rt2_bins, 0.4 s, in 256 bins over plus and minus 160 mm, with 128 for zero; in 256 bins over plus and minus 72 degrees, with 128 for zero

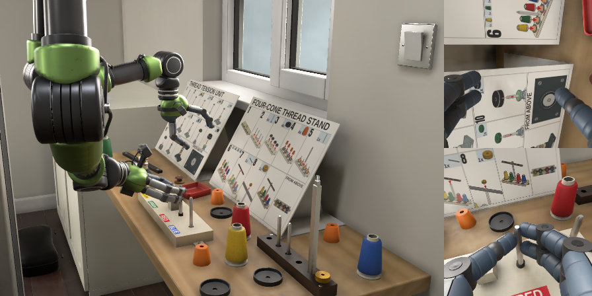R 316 -8 89, 91 -9 -40, -11 -99 -1, 1, tips 0 -9 144, 12 9 146, -12 9 146. L 463 300 152, 64 0 -76, -76 0 -64, 81, tips 0 50 146, 12 -48 147, -12 -48 147. Base. Camera 28 -1095 513, 33 90 -27, 94 -34 1

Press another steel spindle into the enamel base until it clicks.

0 129 128 128 127 128 128 255 128 128 128 128 128 128 128 128 128 128 128 128 128 128 128 91 128 128 128 128 128 128 128 128 128 128 128 128
